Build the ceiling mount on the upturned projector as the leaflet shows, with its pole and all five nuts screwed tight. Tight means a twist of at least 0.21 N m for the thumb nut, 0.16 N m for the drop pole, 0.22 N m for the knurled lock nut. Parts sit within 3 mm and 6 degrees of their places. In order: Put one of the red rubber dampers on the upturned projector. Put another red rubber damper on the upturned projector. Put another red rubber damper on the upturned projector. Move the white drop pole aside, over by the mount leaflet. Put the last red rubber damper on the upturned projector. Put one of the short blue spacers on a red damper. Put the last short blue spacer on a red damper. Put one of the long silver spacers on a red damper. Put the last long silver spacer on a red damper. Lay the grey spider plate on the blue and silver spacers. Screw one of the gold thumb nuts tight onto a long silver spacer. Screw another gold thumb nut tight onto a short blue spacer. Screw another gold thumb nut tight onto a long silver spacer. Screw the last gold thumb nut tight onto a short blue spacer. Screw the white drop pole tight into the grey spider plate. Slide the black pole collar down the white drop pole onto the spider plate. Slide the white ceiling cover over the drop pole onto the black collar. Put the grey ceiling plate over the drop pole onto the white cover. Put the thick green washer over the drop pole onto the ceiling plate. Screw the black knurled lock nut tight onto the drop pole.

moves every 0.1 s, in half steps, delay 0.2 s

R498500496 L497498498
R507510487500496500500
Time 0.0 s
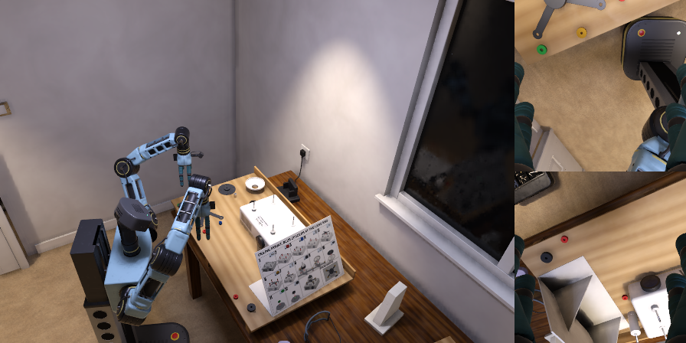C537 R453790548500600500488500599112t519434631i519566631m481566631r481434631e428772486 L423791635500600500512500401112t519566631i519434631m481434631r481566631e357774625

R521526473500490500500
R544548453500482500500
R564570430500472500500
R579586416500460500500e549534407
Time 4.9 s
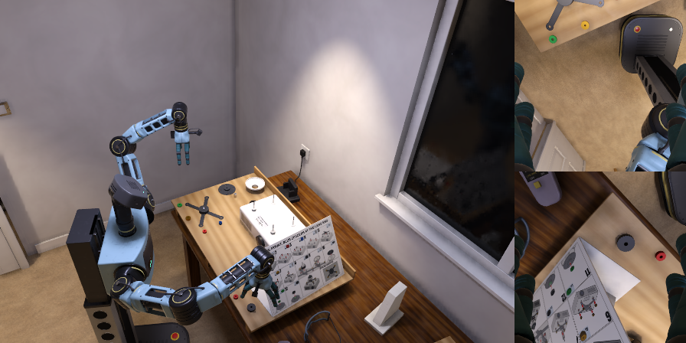C537 R512823489500600500404500528112t519434631i519566631m481566631r481434631e450778444 L423759635500600500512500401112t519566631i519434631m481434631r481566631e358745625

R498448499e502446501 L498448499e500446500
R498446499e502446501 L496446499e502446501
R498446499e502446501 L496446499e502446501
R498444499e502446501 L496444499e502446501
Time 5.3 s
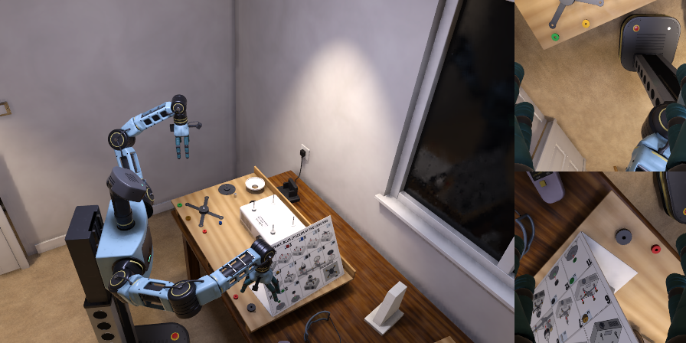C537 R512815489500600500404500528112t519434631i519566631m481566631r481434631e450769444 L423751635500600500512500401112t519566631i519434631m481434631r481566631e358736625

R498444499e502446501 L498444499e503444500
R497444500e502446501 L498444499e503444500
R497444500e502446501 L498446499e503444500
R497444498e502446501 L497444498e502444501
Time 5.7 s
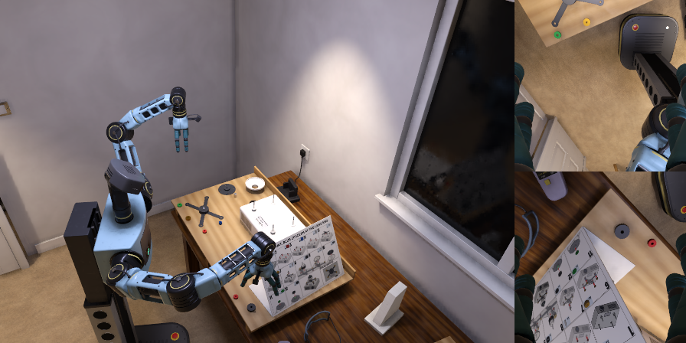C537 R512806489500600500404500528112t519434631i519566631m481566631r481434631e450760444 L423742635500600500512500401112t519566631i519434631m481434631r481566631e357727625

R497442498e502444501 L497442498e503444500
R497444498e502446501 L497444498e502444501
R498444499e500444503 L498444499e503444500
R498446499e500446503 L498446499e502444501
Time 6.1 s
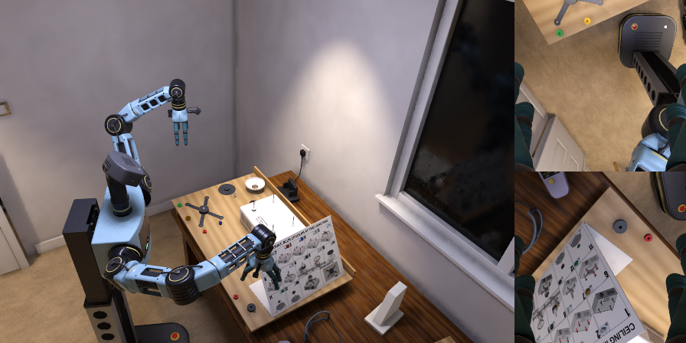C537 R512797489500600500404500528112t519434631i519566631m481566631r481434631e450751444 L423733635500600500512500401112t519566631i519434631m481434631r481566631e357718625

R498450499e502446501 L497450500e499446502
R497458500e503452500 L496458499e496450502
R496470499e503464500 L496470499e496462502
R496480499e502478501 L497482498
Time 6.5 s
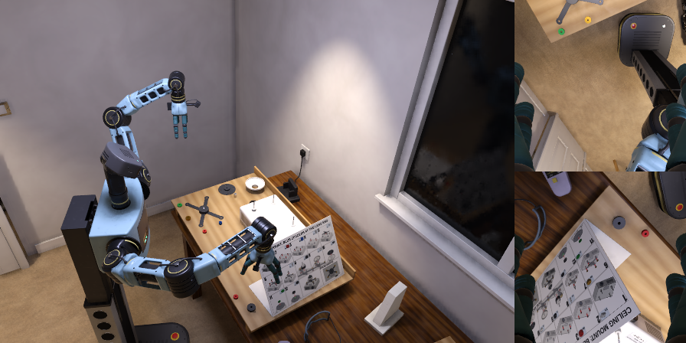C537 R513788489500600500404500528112t519434631i519566631m481566631r481434631e450742444 L423724635500600500512500401112t519566631i519434631m481434631r481566631e357709625

R498490499
hold
hold
hold
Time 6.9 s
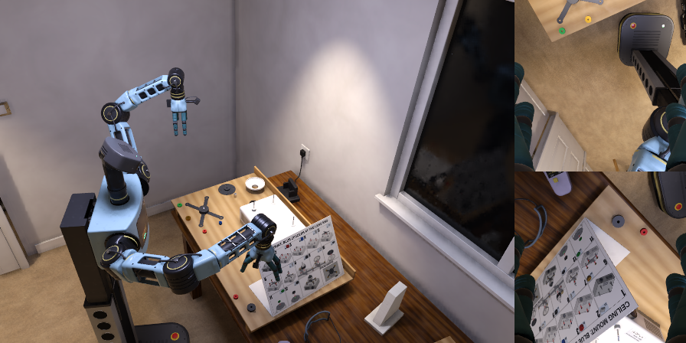C537 R512785489500600500404500528112t519434631i519566631m481566631r481434631e450737444 L423722635500600500512500401112t519566631i519434631m481434631r481566631e357704625

hold
hold
B504502499
B512506496
B523511492
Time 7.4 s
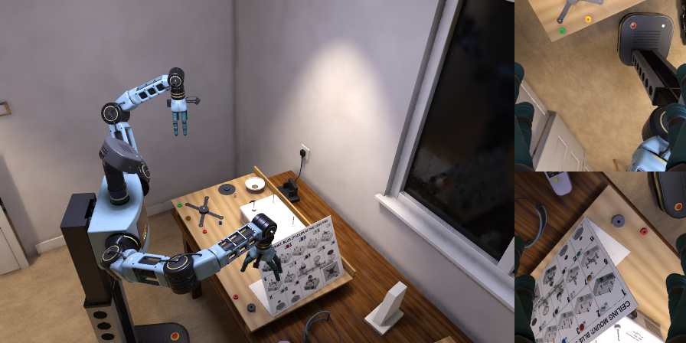C537 R513785489500600500404500528112t519434631i519566631m481566631r481434631e450737444 L423722635500600500512500401112t519566631i519434631m481434631r481566631e357704625

L508502506 B534516488
B543520485
B549523483
B552524482
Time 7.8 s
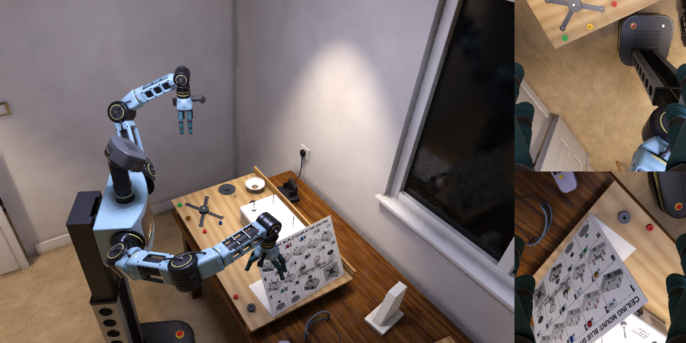C537 R518785490500600500405500530112t519434631i519566631m481566631r481434631e457737448 L432721638500600500510500400112t519566631i519434631m481434631r481566631e367704631

B552524481
B550523482
B545521484
B538518487
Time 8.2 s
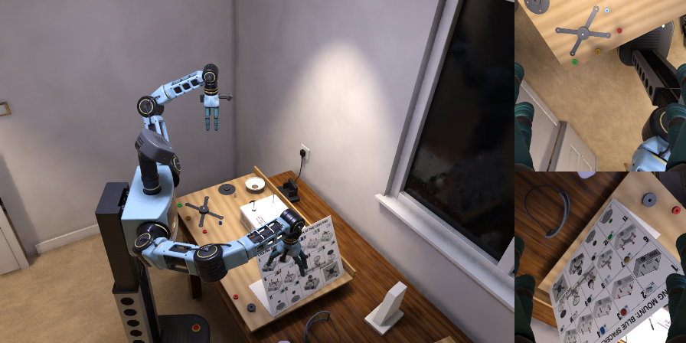C537 R538786496500600500406500535112t519434631i519566631m481566631r481434631e473737455 L460722648500600499505500400112t519566631i519434631m481434631r481566631e393704643

B528513490
B517508494
hold
R488496493
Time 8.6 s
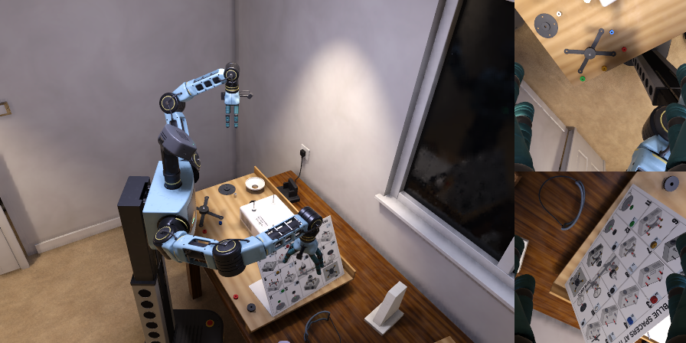C537 R552786498500600500408500539112t519434631i519566631m481566631r481434631e484737460 L480722654499600499501499400112t519566631i519434631m481434631r481566631e412704651

hold
hold
hold
hold
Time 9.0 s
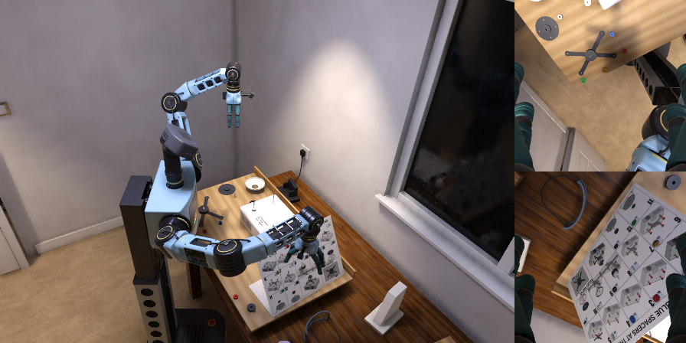C537 R552785498500600500408500539112t519434631i519566631m481566631r481434631e486737460 L480721653500600500500500400112t519566631i519434631m481434631r481566631e414704652

hold
hold
hold
hold
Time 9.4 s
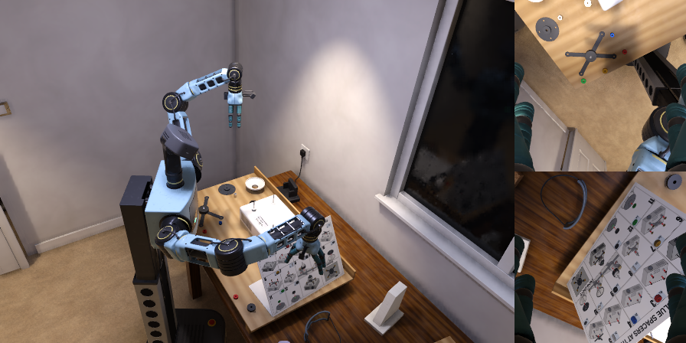C537 R553786498500600500408500539112t519434631i519566631m481566631r481434631e486737461 L482722654500600500500500400112t519566631i519434631m481434631r481566631e415704652

hold
hold
hold
R498496499
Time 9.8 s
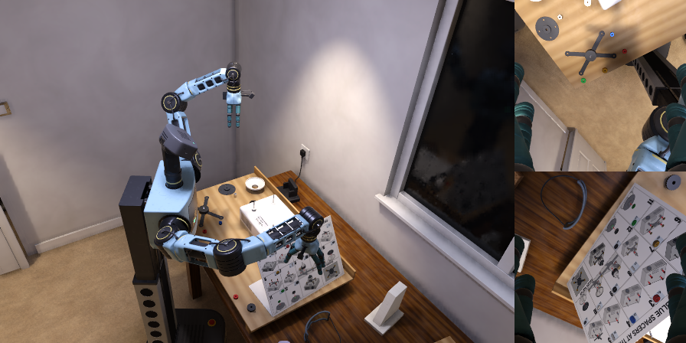C537 R552785498500600500408500539112t519434631i519566631m481566631r481434631e486737461 L481721653500600500500500400112t519566631i519434631m481434631r481566631e414704652

R496486498e502488501 L494486499e502488501
R496468500e502472501 L494468499e503470499
R496450500e501454503 L496450498e505452498
R496438498e501446503 L498438499e506442497
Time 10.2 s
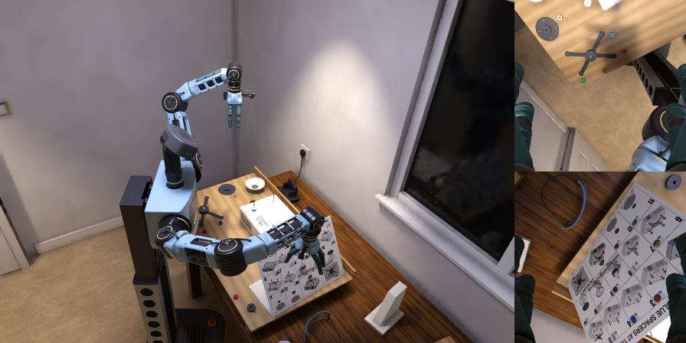C537 R553785498500600500408500539112t519434631i519566631m481566631r481434631e486737461 L481721654500600500500500400112t519566631i519434631m481434631r481566631e414704652

R498436499e501442503 L498436499e506440497
R498436499e503442504 L498436499e505440498
R498442499e501444503 L496442498e502442501
R496454498e502446501 L496454498e498446504
